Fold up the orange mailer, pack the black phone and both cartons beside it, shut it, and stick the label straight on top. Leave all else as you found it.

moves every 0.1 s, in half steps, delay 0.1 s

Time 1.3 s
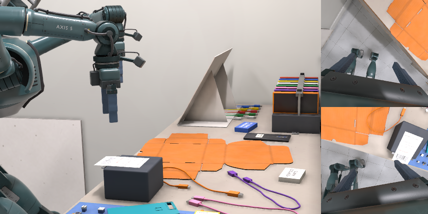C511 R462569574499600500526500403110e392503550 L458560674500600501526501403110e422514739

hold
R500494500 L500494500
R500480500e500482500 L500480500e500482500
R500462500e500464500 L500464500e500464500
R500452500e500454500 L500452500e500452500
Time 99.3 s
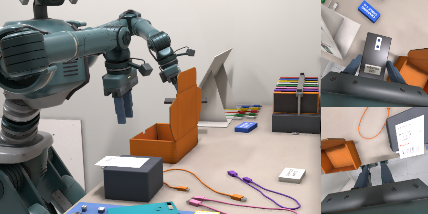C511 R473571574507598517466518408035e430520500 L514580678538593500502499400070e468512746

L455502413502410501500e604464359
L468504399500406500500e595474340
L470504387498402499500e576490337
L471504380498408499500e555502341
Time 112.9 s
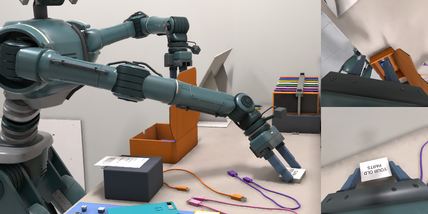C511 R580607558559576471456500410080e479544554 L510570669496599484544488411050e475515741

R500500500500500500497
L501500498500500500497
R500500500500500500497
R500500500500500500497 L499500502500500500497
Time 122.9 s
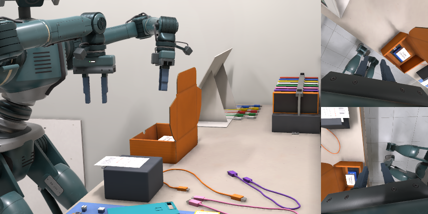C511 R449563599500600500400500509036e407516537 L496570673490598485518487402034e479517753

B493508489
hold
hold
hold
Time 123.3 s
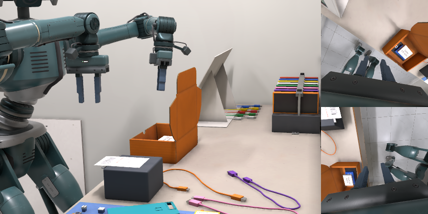C511 R446563601500600500401500512036e400516542 L495570674489598486515487402034e480517754

hold
hold
hold
R548494489500506500500 L525490480505470498500
R594488480500514500500 L551480460510436496500
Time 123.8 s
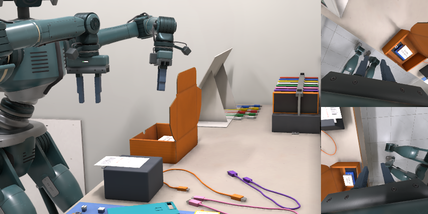C511 R446563601500600500401500512036e400516542 L495570674489598486515487402034e480517754

R623486472499520502500 L572472445514416497500
R630484471499520502500 L574470444515408500500
R633482469500520500500 L575468442515406500500e524462402
R633484469500520500500 L575472442514412502500e518464395
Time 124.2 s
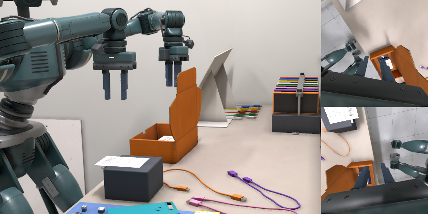C511 R468560596498600500403498524036e411515549 L507564664498600492563495422034e486512740

R626488471498514499500 L571484442512434503500
R618494474498510499500 L564500448507458503500
R597518483 L547522459504476501500
R567554495 L526546472
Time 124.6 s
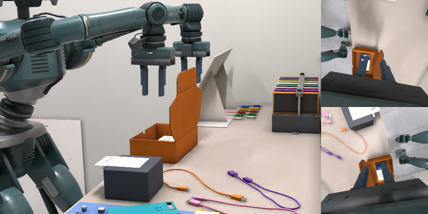C511 R494558590498600501406497534036e426514563 L522561652498600500592502461034e489507719

R537560500 L510546485
R516532502 L501526496
R504506501
hold
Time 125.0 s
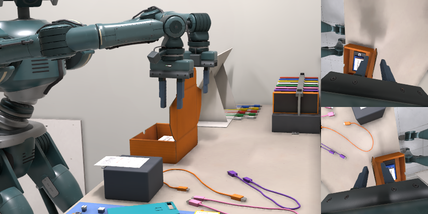C511 R504567589498600501406498535036e432519571 L526568648498600501594502465034e490511714

hold
hold
L500498500
R503498499
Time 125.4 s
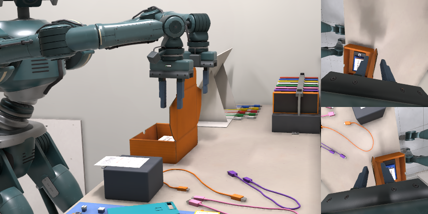C511 R504567589498600500406498535036e432519570 L525568649498600500594502465034e490511714

L503498499
hold
L500500500
hold
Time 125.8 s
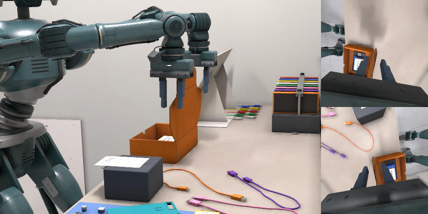C511 R504567589498600500406498535036e432519571 L526568648498600500594502465034e490511714

R500500500500500500488 L500500500500500500489
R504500500501500503500 L504500501501500503500
R506500500503500503469 L506500502500500504468
hold
hold
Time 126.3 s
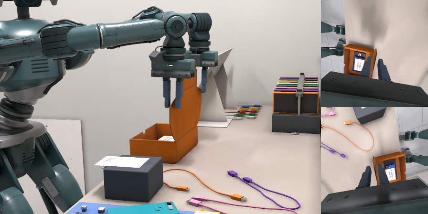C511 R505567589497600501406497535016e433519572 L526568649497600501594503465015e490511713

L500500500
R499500502498502499500 L500500500501496498500
R492500503497516497500 L493500501500482496500
R486500507496536494500 L485500505499464493500
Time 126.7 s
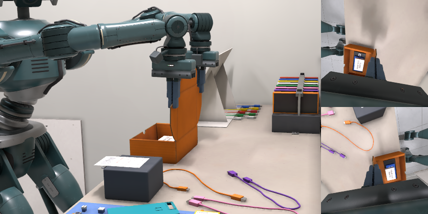C511 R505567589497600502406497535002e433519572 L526568649497600501594504466002e490511713

R483502510496562494500 L480500503500438496500
R481502514497582497500 L476500501500418500500
R482502519500596496500e488488487 L474500496500402500500e494480509
R484502524499604493500 L471502493499396497500e493476508
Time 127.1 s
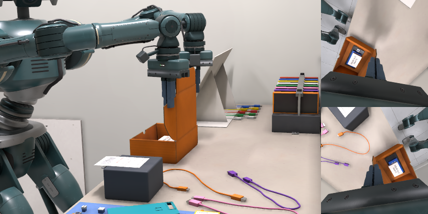C511 R502567591500600500427500569002e430518568 L522568650500600500600500505002e489510717

R487504527499608491500 L470502488495392496500e493478506
R488506530499608487500 L471504486493394495500e494482504
R491506529500600483500 L474504485490400494500e493480506
R490510526499588476500 L475508488486412488500
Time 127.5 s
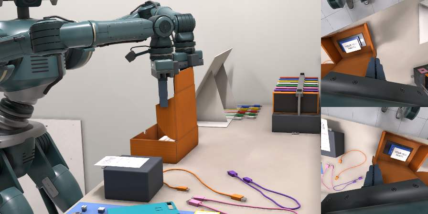C511 R498567596504600498493502600002e428516565 L516568647506600498570498572002e488505719

R485514522498566467500 L472512495482432480500
R478518517492542460500 L471516503481456471500
R471524512488522454500 L468522511483478463500
R468530509483508450500 L468530515483490457500
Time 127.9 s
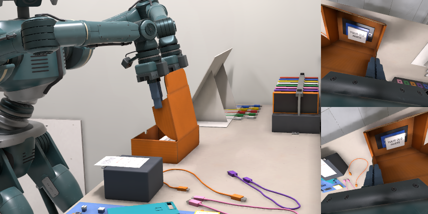C511 R495569602522597492540498591002e423514560 L510571646524597491528502596002e486501723

R467536508480502447500 L467536517482496449500
R467540506479502446500 L469542518482498449500
R470544505479502446500 L474546517482498448500
R474546505480500447500 L477548514483498450500
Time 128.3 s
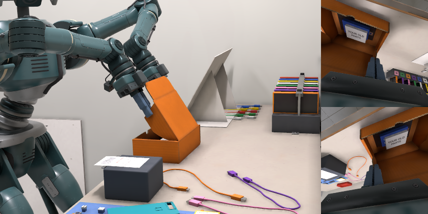C511 R488576605555581480542494591002e418515554 L503577648556580480527506596002e485500726

R481540503481500451500 L485542511484498455500e522554451
R487532501485500462500 L490534509489500463500e517550453
R494518500491500479500 L495520507495500481500e507530471
L499508504
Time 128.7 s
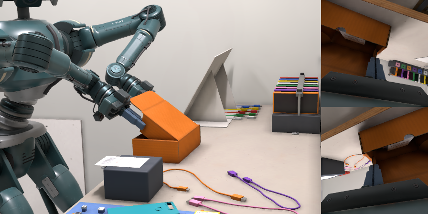C511 R484584606578556472539492592002e421525555 L499585650578555471530508595002e490510716

L501502503500498500500
hold
R500500496499502497500
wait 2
L501502503500498500520
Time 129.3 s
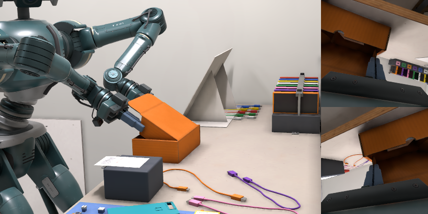C511 R483585606580553472538492592002e421526555 L499586650580553470530508595002e490511715

hold
R501498498
hold
L497496501
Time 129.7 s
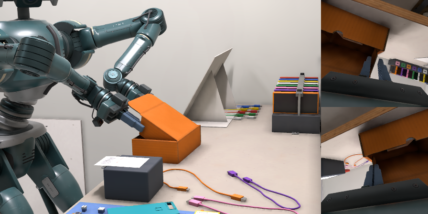C511 R483585606579553471539493592002e421526555 L499586650580553471530508595022e490512715

L482486508
L469476518504498500500
L475476535513490499500
L492480551525486502540
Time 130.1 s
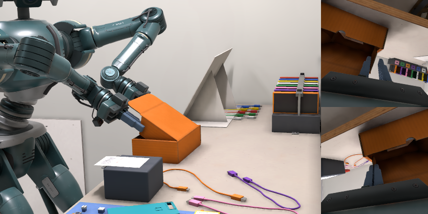C511 R483585606579553471539493592002e421526555 L495584652580553472529507595022e490511715

L513482559541498510540e482448538
L523480557549516524540e472440586
L521472539537538532540e462462638
L514464519520554536540
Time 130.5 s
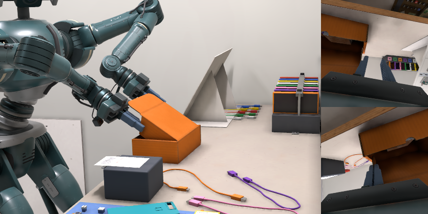C511 R483585606579553471539493592002e421526555 L497580663576564487529484594040e486502724

L510460508509562536540
L506460496505562535540
L502464484504560534532
L499464476502560533500e483510532
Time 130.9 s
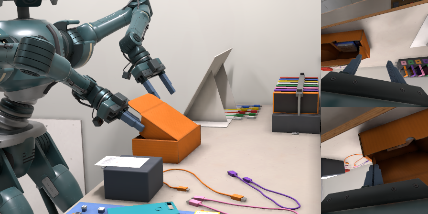C511 R483585606579553471539493592002e421526555 L499572666548582469567488573076e475499752

L496466468510564534500e512522498
L486472454522572537500e540512443
L475480438534578539500e557496391
L469486432536578538500e557490359
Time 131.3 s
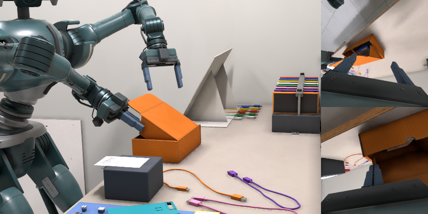C511 R483585606579553471539493592002e421526555 L499565659510592463593504536099e477502751

L467492433534574538500
L470494434533570535500
L472498435529562529500
L473506438524552525500
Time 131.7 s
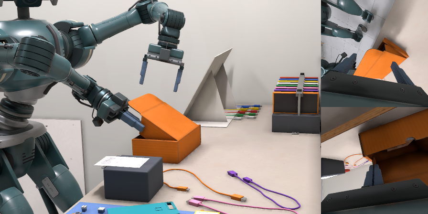C511 R483585606579553471539493592002e421526555 L493563645472596493595527488099e487502721

L474522446517536517500
L479542461508518507500
L485552479
L492548493
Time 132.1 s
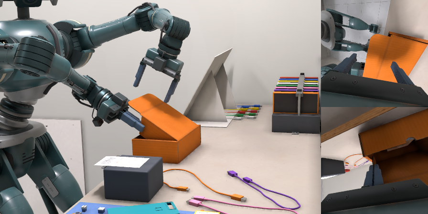C511 R483585606579553471539493592002e421526555 L487567634460590515584543467099e487508697

R500500500500500500520 L498532499
L499514502
hold
hold
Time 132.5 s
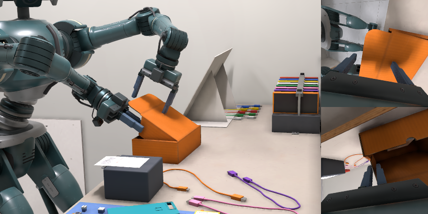C511 R483585606579553471539493592017e421526555 L486574633461591515585542467099e488511696

hold
hold
R484490496
R454472492e481478484
R449468466504498501500
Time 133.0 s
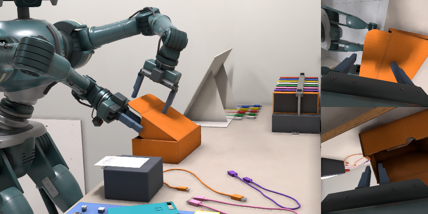C511 R482585606579553471539493592022e420526555 L486574633461591515585542467099e488511696

R475484429510496508500
R524508415521492522513e390488425
R571520431536484534500e419494455
R593522456543480537500e465488484
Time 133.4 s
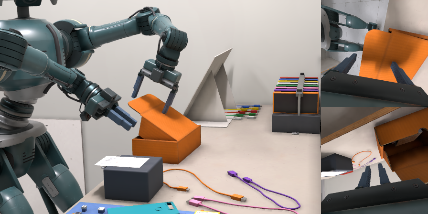C511 R477581594576560477536488592022e405521543 L486574633461591515585542467099e488510697

R587514470544480535500e496494499
R575512479541482532500e517514507
R571512483537482530500e532540513
R569516495536482528500e549558524
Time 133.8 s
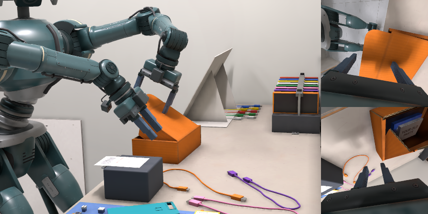C511 R495584586560579508529468590035e401521542 L486574633461591515585542467099e488510697

R563518508534482527500e563556536
R562518512533484526500e573552553 Le497494497
R557516525533484526500
R545520548531486525500
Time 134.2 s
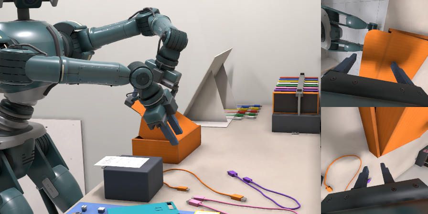C511 R509587586542584535527452584035e414532549 L486574633461591515585542467099e487511696

R538524565530486523500
R534524581523490518500
R530528596513496510500
R521528603
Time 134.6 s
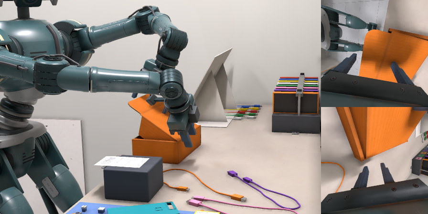C511 R518592599524580556527439575035e430540567 L486574633461591515585542467099e487510696

R507526595500500500500
R497518568
R495508533
hold
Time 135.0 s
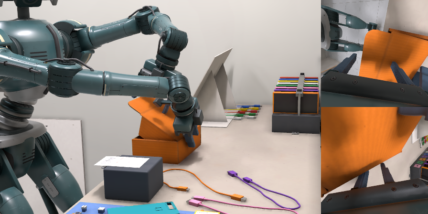C511 R520597618522579558528438574035e434543575 L486574633461591515585542467099e487510696

hold
R501500496 L512510496500500496500
R503500493 L525520493497500490500
R503500493500502500500 L523522492494500487500
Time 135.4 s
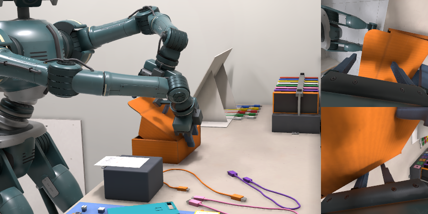C511 R520597619522579558528438574035e434543575 L487575633462591515585541467099e487510696

L516518493493500486500
L512516496489500474500
L512516496486500464500
L510510497488498471500
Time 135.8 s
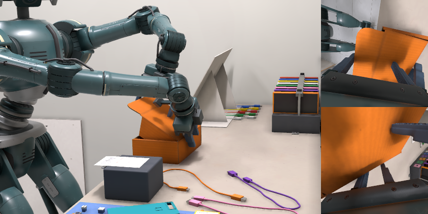C511 R520597618523579557528438574035e434543575 L489578632472596511589530465102e487509698

hold
hold
hold
L512512496492498473500
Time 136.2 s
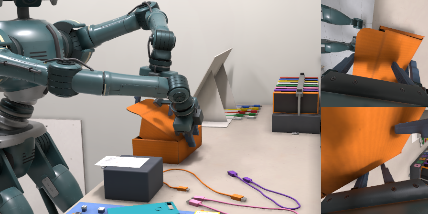C511 R520597618523579557528438574035e434543575 L490579632483598506592518464102e487506701

L515520495482498448500
L520522493479498440507
L523518492479498446500
L528516490483498457500
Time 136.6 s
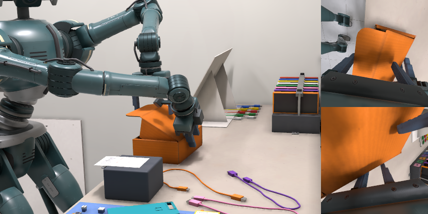C511 R521597617523579557528438573035e434543575 L490582632509600497593490464102e485500704

L528512490486500464500
L529512488491500475500
L525508491493500484500
L512494496494500487500
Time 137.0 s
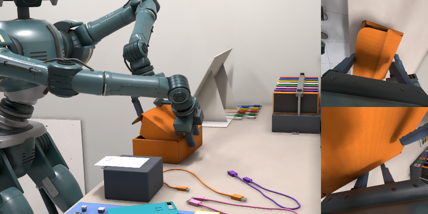C511 R521597617523579557528438573035e434543575 L495585630533594487587465466101e484496702

L497474503494500487500e487472501
L479454509499500493510
L470442511501498503500
L471436512508498518500
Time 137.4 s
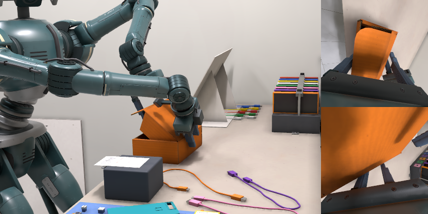C511 R520597618523579557528438573035e434543575 L495580630539591484584458467100e482492703

L479438509513500533467
L493442501515500543500
L506450496518500546500
L521462491518502546500
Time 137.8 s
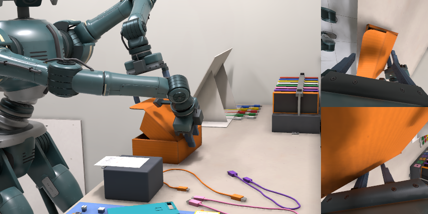C511 R520597618523579557528438573035e434543575 L491568632521597492591478465100e481490708

L526480489515502543500
L518492492510500528500
L508498497504500510500
hold
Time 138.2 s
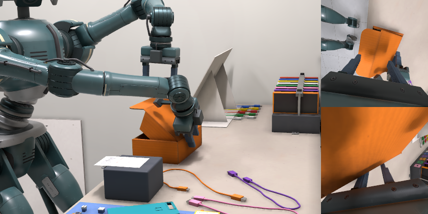C511 R520597618522579557528438573035e434543575 L495562630492600503593508464076e484497702

hold
R501500498500502500500 L503530497500502500500
R501500496 L504558495
R504500495500502500500 L500566496499502497500
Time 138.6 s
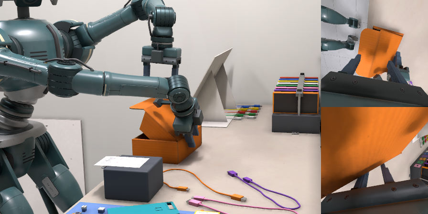C511 R520597618523579557529438573035e434543575 L495564630492600503593509464076e484498701

R503500497 L496554500498500495500e503510497
L497546503494500487500
L502546501493500480500
L507546499489500474500
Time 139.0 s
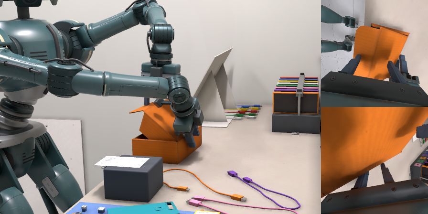C511 R521597617523579557529438573035e434543575 L495576630496600502593505463077e485501700

L512540496488500471500
L520526493488500471500
L525514491491500475500
L520506493493500484500
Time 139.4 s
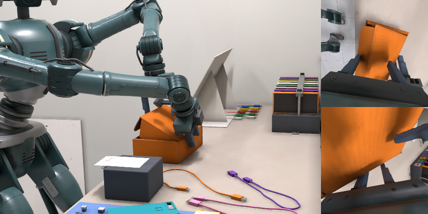C511 R521597617523579557529438573035e434543575 L496583629514599494592485463077e485500702

hold
hold
hold
L502524501501500498500
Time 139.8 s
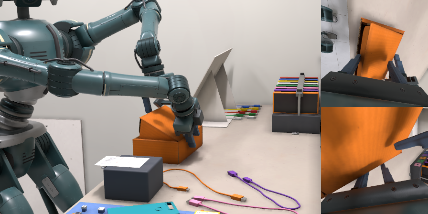C511 R521597617523579557529438573035e434543575 L498584628519598491591479463077e485499702

L497542501504500501506
L497542503507500514500
L497524501510500523512
L495514502510500528500
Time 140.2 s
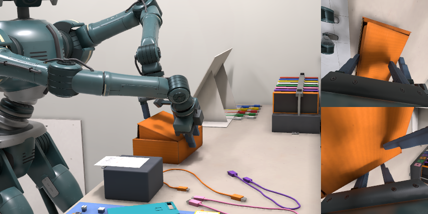C511 R521597617523579557529438573035e434543575 L497590629515599494591483463084e486503700

L488508502510500528504
L488512504510500528500
L490518503511500526500
L495516502510502523500
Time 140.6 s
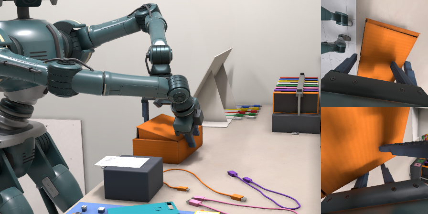C511 R521597617523579557529438573035e434543575 L496591629498600501593502463096e487508698

L497512501509502521500
L497512501505500515500
hold
hold
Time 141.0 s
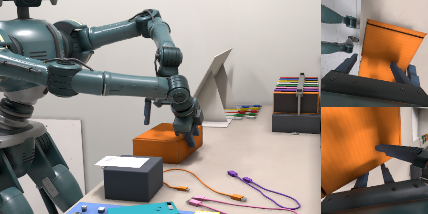C511 R521597617523579557529438573035e434543575 L496591629486599506592515463095e488513696

R509482478 L497496503502502505500
R515460457 L500478506502506505460
R506442442 L505460515499524504460
R486438443 L513450522496544500460e497472523
